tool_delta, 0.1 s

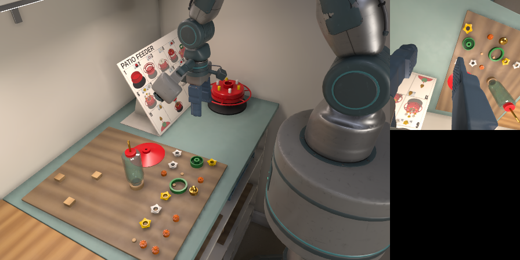R -1 510 759, 0 100 -1, -43 -1 -90, 63. Base. Camera 694, -1 61 79, 100 1 0

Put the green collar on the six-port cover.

R507564491498501471500 B500500500
